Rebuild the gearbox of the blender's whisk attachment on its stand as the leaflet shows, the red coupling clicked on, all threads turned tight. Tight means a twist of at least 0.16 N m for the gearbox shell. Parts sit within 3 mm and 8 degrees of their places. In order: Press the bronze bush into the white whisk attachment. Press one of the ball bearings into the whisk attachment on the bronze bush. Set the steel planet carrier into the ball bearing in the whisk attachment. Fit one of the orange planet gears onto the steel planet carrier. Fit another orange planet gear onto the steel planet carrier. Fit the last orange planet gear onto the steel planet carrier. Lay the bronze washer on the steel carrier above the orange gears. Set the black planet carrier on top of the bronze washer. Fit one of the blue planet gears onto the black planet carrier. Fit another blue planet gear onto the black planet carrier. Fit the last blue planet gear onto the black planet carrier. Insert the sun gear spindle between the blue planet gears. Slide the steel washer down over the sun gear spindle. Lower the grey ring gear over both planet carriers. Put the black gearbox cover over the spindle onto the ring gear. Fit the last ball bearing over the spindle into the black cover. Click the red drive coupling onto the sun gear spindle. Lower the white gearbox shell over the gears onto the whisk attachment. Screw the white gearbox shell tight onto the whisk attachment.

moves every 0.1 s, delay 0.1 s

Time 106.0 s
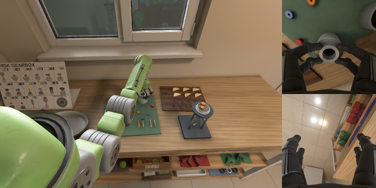C546 R647627276500600500463500593126t518426647i518574647m482574647r482426647e585591238 L505659403500600500419500559028t518522630i518479630m482479630r482521631e482600329 E528546

Lt500497499i500506498m500506498r500493497
Lt500499499i500502499m500502499r500498499
Lt500501500i500499500m500499500r500501500
Lt500502500
Lt500502500i500498500m500498500r500502500
Lt500503500i500497500m500497500r500503500
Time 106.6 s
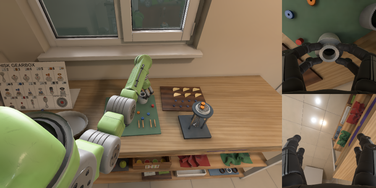C546 R647627276500600500463500593126t518426647i518574647m482574647r482426647e585591238 L505659403500600500419500559031t518524630i518478630m482478631r482523631e482600329 E528546

Lt500504500i500495500m500495500r500505500
Lm500495500
Li500497500
hold
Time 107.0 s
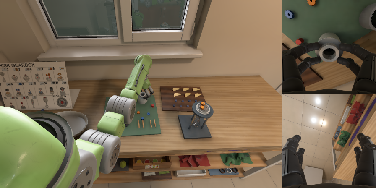C546 R647627276500600500463500593126t518426647i518574647m482574647r482426647e585591238 L505659403500600500419500559040t518528630i518472630m482472631r482528631e482600329 E528546

Lt500500501
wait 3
L500490499501503499500
L500481496502508498500
L499481484503517497500
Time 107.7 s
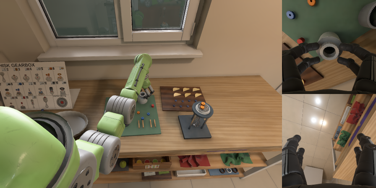C546 R647627276500600500463500593126t518426647i518574647m482574647r482426647e585591238 L505655403501600501423500563040t518528631i518472630m482472631r482528631e482600328 E528546

L498486471505525495500
L496492460505530494500
L494500454504533493500
L494509455503534492500
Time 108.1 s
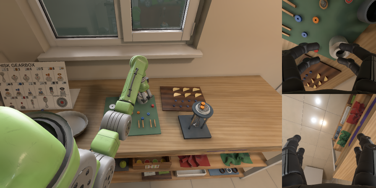C546 R647627276500600500463500593126t518426647i518574647m482574647r482426647e585591238 L504651390510599507450499587040t518528631i518472630m482472631r482528631e478608317 E528546

L495517461502533492500
L497525475500530492500
L499530489499525493500
L500526497499515496500
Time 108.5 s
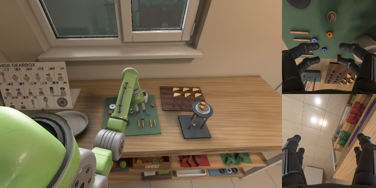C546 R647627276500600500463500593126t518426647i518574647m482574647r482426647e585591239 L503661377525597500499500600040t518528631i518472630m482472631r482528631e472621304 E528546

L499518499
L499508499
hold
hold
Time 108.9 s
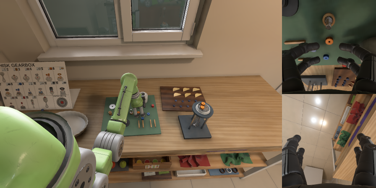C546 R647627276500600500463500593126t518426647i518574647m482574647r482426647e585591238 L503666376526597499504500600040t518528631i518472630m482472631r482528631e471623303 E528546

hold
L500503499t500497500i500503500m500503500r500497500
L500505499t500494500i500505500m500505500r500495500
L499505499m500505500r500495500
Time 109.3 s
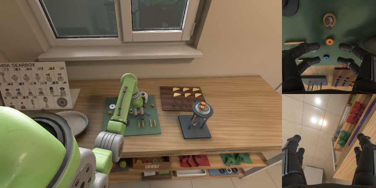C546 R647627276500600500463500593126t518426647i518574647m482574647r482426647e585591238 L503667376526597499504500600037t518526631i518474630m482473631r482527631e471623303 E528546

L499505499i500504500m500505500r500495500
L499505499
L499504499t500502499m500501499r500498499
L499503499t500500499i500505499m500504499r500495498
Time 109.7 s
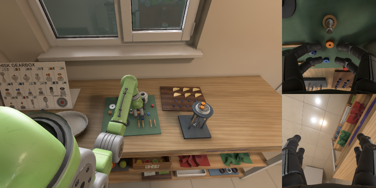C546 R647627276500600500463500593126t518426647i518574647m482574647r482426647e585591238 L503669376526597499504500600028t518522631i518478630m482479630r482521631e471624303 E528546

L500502499t500501500i500500501m500500501r500499500
Lt500498499i500503499m500503499r500497499
Lt500498501i500498501m500499501r500502501
Lm500499500
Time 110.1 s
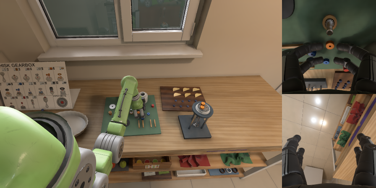C546 R647627276500600500463500593126t518426647i518574647m482574647r482426647e585591238 L503670376526597499504500600025t518521630i518480630m482480630r482519630e471624303 E528546

Lt500499501
L499500499t500497500i500503500m500503500r500497500
Lt500495500i500505500m500505500r500495500
Lt500495500r500495500
Lt500496500i500505500m500505500r500495500
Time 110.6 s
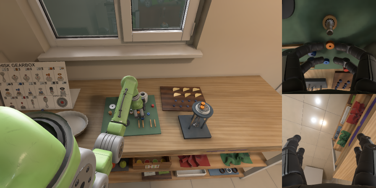C546 R647627276500600500463500593126t518426647i518574647m482574647r482426647e585591238 L503670376526597499504500600018t518517631i518483630m482483630r482517631e471624303 E528546

Li500505500m500505500r500495500
Lt500497500i500505500m500505500r500495500
Lt500502500i500499500m500505500r500495500
Lm500505500r500495500
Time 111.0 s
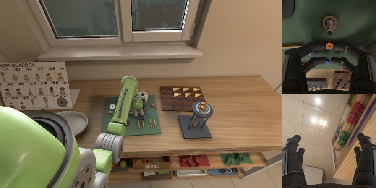C546 R647627276500600500463500593126t518426647i518574647m482574647r482426647e585591238 L503670376526597499504500600013t518515631i518486631m482488631r482511631e471624303 E528546

Lm500505500r500495500
Lm500505500r500495500
Lt500497500i500503499m500502499r500498499
Lt500495499i500506498m500504497r500496497
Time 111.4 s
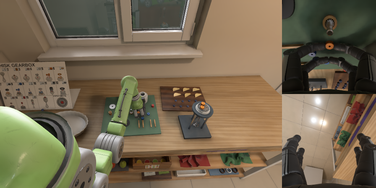C546 R647627276500600500463500593126t518426647i518574647m482574647r482426647e585591238 L503670376526597499504500600015t518516630i518485630m482493631r482506631e471624303 E528546

Li500505498m500503497r500497497
Lm500503498r500497498
hold
hold
L502491498e501500501
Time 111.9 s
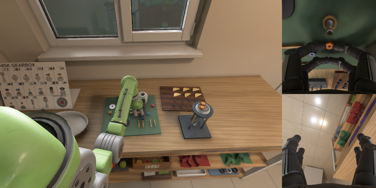C546 R647627276500600500463500593126t518426647i518574647m482574647r482426647e585591238 L503670376526597499504500600012t518514630i518486630m482493630r482506630e471624303 E528546

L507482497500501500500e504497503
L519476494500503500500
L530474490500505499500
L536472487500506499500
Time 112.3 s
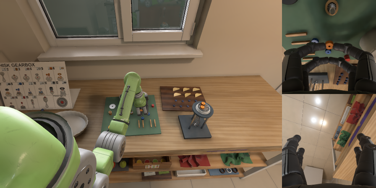C546 R647627276500600500463500593126t518426647i518574647m482574647r482426647e585591238 L511660373526597498508500600012t518514630i518486630m482493630r482506630e474621303 E528546

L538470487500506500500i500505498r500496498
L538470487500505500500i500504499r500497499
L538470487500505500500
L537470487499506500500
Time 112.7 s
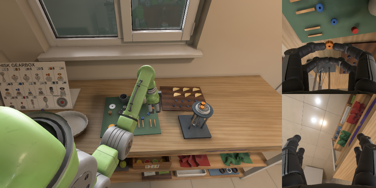C546 R647627276500600500463500593126t518426647i518574647m482574647r482426647e585591238 L528648368525597496516499599011t518514630i518487630m482493630r482506630e482614304 E528546

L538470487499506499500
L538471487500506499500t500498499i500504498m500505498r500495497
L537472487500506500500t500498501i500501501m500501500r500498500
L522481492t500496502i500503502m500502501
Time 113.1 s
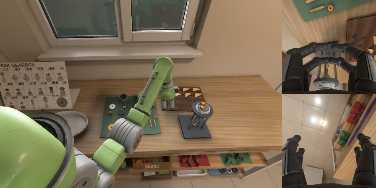C546 R647627276500600500463500593126t518426647i518574647m482574647r482426647e585591238 L543637363525597494524500597004t518511629i518491629m482494630r482506630e488606306 E528546

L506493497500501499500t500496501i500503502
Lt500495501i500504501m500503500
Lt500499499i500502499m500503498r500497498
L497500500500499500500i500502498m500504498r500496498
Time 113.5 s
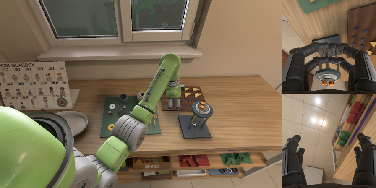C546 R647627276500600500463500593126t518426647i518574647m482574647r482426647e585591238 L547633361525597493526500597000t518507631i518493631m482494632r482506631e491603306 E528546

L495503501500495500500t500504499i500497499m500498499r500502499
L492506503500488500500t500510500i500489500m500490499r500510499e494503497
L490508504500479500500t500513501i500486500m500486499r500514499e492506494
L489508506500472500500m500488500r500512500e492510492
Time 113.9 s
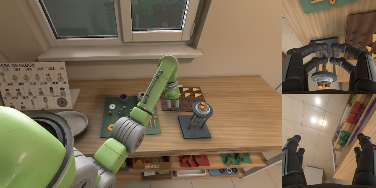C546 R647627276500600500463500593126t518426647i518574647m482574647r482426647e585591238 L545636363525597496513500599010t518514630i518487630m482489630r482512630e490604305 E528546

L488509507500468500500t500505500i500494500e493510491
L487509507500467500500
L487510507500467500500
L487510507501466500500
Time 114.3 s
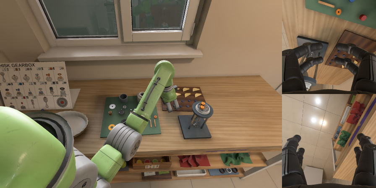C546 R647627276500600500463500593126t518426647i518574647m482574647r482426647e585591238 L539640367524597510459501591026t518521631i518479630m482479631r482521631e486609300 E528546

L486510506501466500500
L486509506500467500500
L485509506500467500500
L485510505500466500500
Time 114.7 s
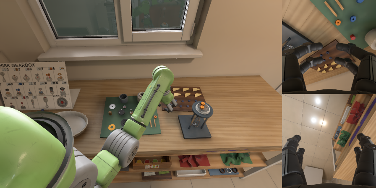C546 R647627276500600500463500593126t518426647i518574647m482574647r482426647e585591238 L534644370517597520423500564026t518521631i518479630m482479631r482521631e484611297 E528546

L485510504500466500500
L485510503500467500500
L486508503501471500500
L487507502500477500500
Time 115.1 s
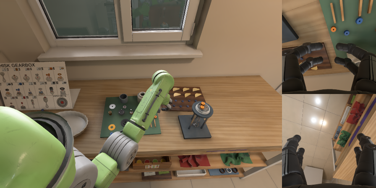C546 R647627276500600500463500593126t518426647i518574647m482574647r482426647e585591238 L527649372505597525402500519026t518521631i518479630m482479631r482521631e483612295 E528546

L489508501500486500500
L491507501500493500500
hold
L498500500
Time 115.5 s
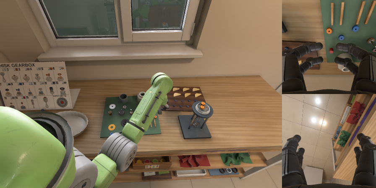C546 R647627276500600500463500593126t518426647i518574647m482574647r482426647e585591238 L523652373500597526400500500026t518521631i518479630m482479631r482521631e483612294 E528546

hold
hold
L500508500
L500517500
L500521500
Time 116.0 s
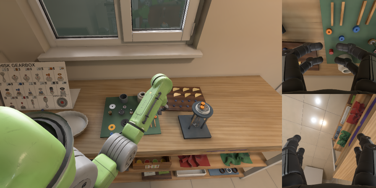C546 R647627276500600500463500593126t518426647i518574647m482574647r482426647e585591238 L523655373500597526400500500026t518521631i518479630m482479631r482521631e483613294 E528546

L499522499
L499521499
L499518499
L499514499
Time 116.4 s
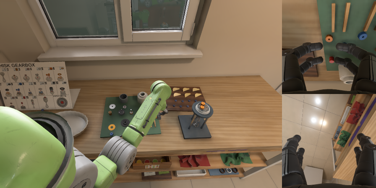C546 R647627276500600500463500593126t518426647i518574647m482574647r482426647e585591238 L524665373500597526400500500026t518521631i518479630m482479631r482521631e482617293 E528546

L499512499
L499509500
L500506500
L499503499
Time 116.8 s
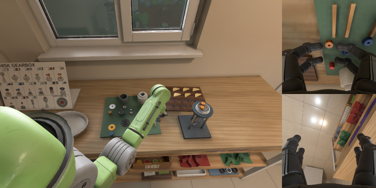C546 R647627276500600500463500593126t518426647i518574647m482574647r482426647e585591238 L524670373500597526400500500026t518521631i518479630m482479631r482521631e482619293 E528546

hold
L499500499
hold
Lt500496500i500503500m500503500r500497500
Lt500494500i500505500m500505500r500495500
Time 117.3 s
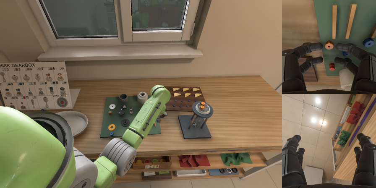C546 R647627276500600500463500593126t518426647i518574647m482574647r482426647e585591238 L524670373500597526400500500025t518520630i518480630m482480631r482521631e482619293 E528546

Lm500505500r500495500
Lt500497500i500505500m500505500r500495500
Lt500498500i500505500m500505500r500495500
Lt500498500m500505500r500495500
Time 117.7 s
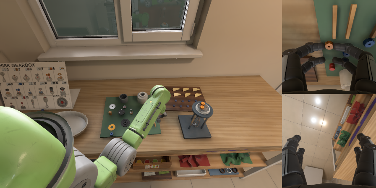C546 R647627276500600500463500593126t518426647i518574647m482574647r482426647e585591238 L524670373500597526400500500015t518515630i518485630m482485631r482515631e482619293 E528546

Lt500502500i500499500m500505500r500495500
Lm500505500r500495500
Lm500505500r500495500
Lm500505500r500495500
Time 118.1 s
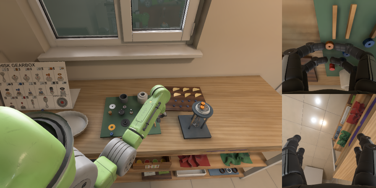C546 R647627276500600500463500593126t518426647i518574647m482574647r482426647e585591238 L524670373500597526400500500016t518517630i518485630m482492631r482508631e482619293 E528546

Lt500498500i500502500m500501499r500499499
Lt500495499i500505498m500504497r500496497
Lt500496499
Lt500497499
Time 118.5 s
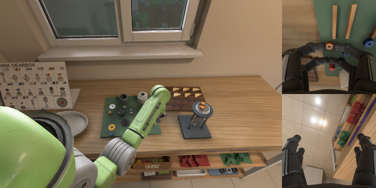C546 R647627276500600500463500593126t518426647i518574647m482574647r482426647e585591238 L524670373500597526400500500013t518515630i518486630m482494630r482507630e482619293 E528546

Li500504499r500497499
Lt500497499
hold
Li500505498
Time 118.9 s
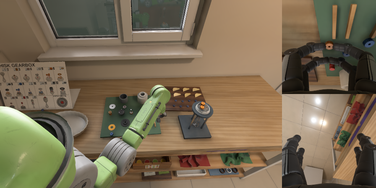C546 R647627276500600500463500593126t518426647i518574647m482574647r482426647e585591238 L524670373500597526400500500012t518514630i518486630m482494630r482506630e482619293 E528546

L499498500m500504498r500496498
L500490500500502500500
L502480499500505500500
L508471496500515500500
L516465494500526500500i500506498
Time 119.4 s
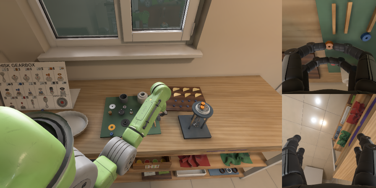C546 R647627276500600500463500593126t518426647i518574647m482574647r482426647e585591238 L525664373502597526400500506012t518514630i518486630m482494630r482506630e482617293 E528546

L524464492500532500500t500496498i500506497m500505497r500495497
L529465491500534500500i500507497m500506497e511489508
L531466489500535500500t500495497i500507496r500494496e513489511
L532466488500535500500t500494497i500508496m500507496r500493496
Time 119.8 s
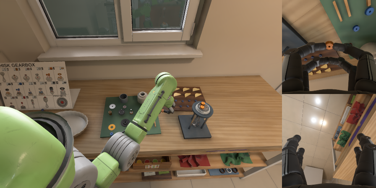C546 R647627276500600500463500593126t518426647i518574647m482574647r482426647e585591238 L537648370514597522415500553011t518514630i518487630m482494630r482506630e485612295 E528546

L532467488500534500500
L532467487499534499500
L531467486499534499500
L532469486500534500500
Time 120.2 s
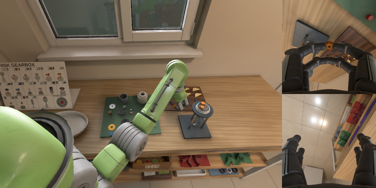C546 R647626276500600500463500593126t518426647i518574647m482574647r482426647e585591238 L551634364523597512453500588011t518514630i518487630m482494630r482506629e491605300 E528546

L533472485500534500500
L534474484500534499500
L536478484500534499500
L537483484500533500500
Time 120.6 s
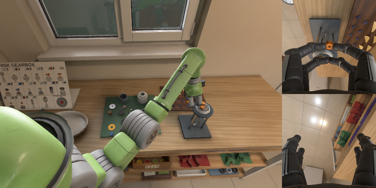C546 R647627276500600500463500593126t518426647i518574647m482574647r482426647e585591238 L567622357526597499504500600011t518514630i518487630m482494630r482506629e501594305 E528546

L535490485500527500500
L531496486500518499500
L523499490500509499500
L515500494
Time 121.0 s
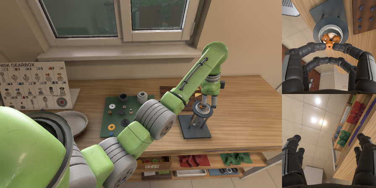C546 R646627276500600500463500593126t518426647i518574647m482574647r482426647e584591238 L582619350523597490539500592011t518514630i518487630m482494630r482506629e512585308 E528546

L506500497
hold
hold
hold
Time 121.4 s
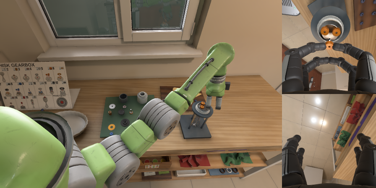C546 R646626276500600500463500593126t518426647i518574647m482574647r482426647e584591238 L585619349524597490540500592011t518514630i518487630m482494630r482506629e515584308 E528546

hold
hold
hold
L498499500
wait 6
L498503499
L498506499
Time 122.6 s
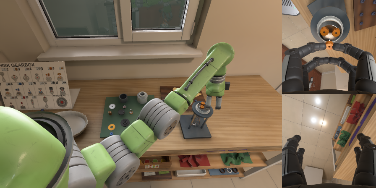C546 R646627276500600500463500593126t518426647i518574647m482574647r482426647e584591238 L585619349524597490540500592011t518514630i518487630m482494630r482506629e515585308 E528546

L499507499
L499505499
L499504499
L498504499
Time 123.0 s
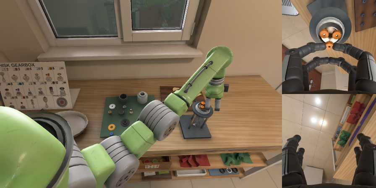C546 R646627276500600500463500593126t518426647i518574647m482574647r482426647e584591238 L585622349524597490540500592011t518514630i518487630m482494630r482506629e514586308 E528546

L498505499
L498505499
hold
L498501500
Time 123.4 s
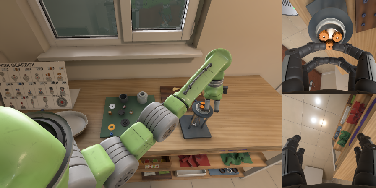C546 R646627276500600500463500593126t518426647i518574647m482574647r482426647e584591238 L585624349524597490540500592011t518514630i518487630m482494630r482506629e514588308 E528546

hold
L498500499
L498500499
hold
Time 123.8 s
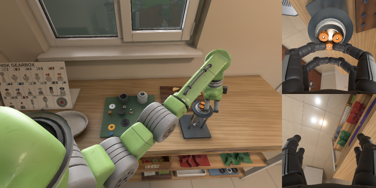C546 R646627276500600500463500593126t518426647i518574647m482574647r482426647e584591238 L585625349524597490540500592011t518514630i518487630m482494630r482506629e514588308 E528546

Lt500496498i500506497m500505497r500495497
Lt500499499i500502499m500502499r500498499
Lt500501500i500499500m500499500r500501500
Lt500501500i500499500
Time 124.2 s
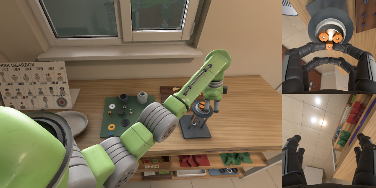C546 R646627276500600500463500593126t518426647i518574647m482574647r482426647e584591238 L585625349524597490540500592013t518514630i518486630m482493630r482507630e514588308 E528546

Lt500502500i500498500m500498500r500502500
Lt500503500i500498500m500498500r500502500
Lt500506500i500494500m500493500r500507500
Lt500508501i500492500m500489500r500511500
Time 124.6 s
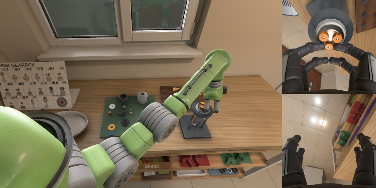C546 R646627276500600500463500593126t518426647i518574647m482574647r482426647e584591238 L585625349524597490540500592017t518517630i518484630m482491630r482509630e514588308 E528546

Lt500507501i500492500
Lt500505501i500496500
Lt500503501i500501500m500497501r500503501
Li500504500
